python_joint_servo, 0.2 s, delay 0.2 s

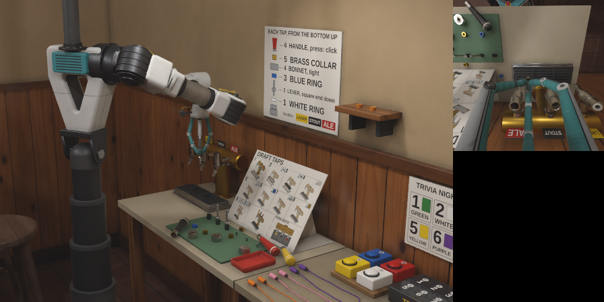R joints 57 35 -65 103 65 -100 32, 565 -144 240, -1 0 -100, 88 47 -1, 4, tips 0 -10 199, 7 4 200, -7 4 200. Torso joints 529. Base. Camera -1595 -1310 882, 87 42 -25, 43 -90 0
arm.servo_j([0.992, 0.606, -1.138, 1.795, 1.134, -1.748, 0.555])
arm.gripper.move(0.004)
arm.move_thumb(0.000, -0.010, 0.199)
arm.move_index(0.007, 0.004, 0.200)
arm.move_middle(-0.007, 0.004, 0.200)
torso.move(0.529)
base.move(0.000, 0.000, 0.000)

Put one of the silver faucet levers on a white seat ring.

arm.servo_j([1.169, 0.349, -1.170, 1.428, 1.154, -1.766, 0.471])
arm.gripper.move(0.000)
arm.move_thumb(0.000, -0.006, 0.198)
arm.move_index(0.000, 0.000, 0.197)
arm.move_middle(-0.001, 0.000, 0.197)
torso.move(0.527)
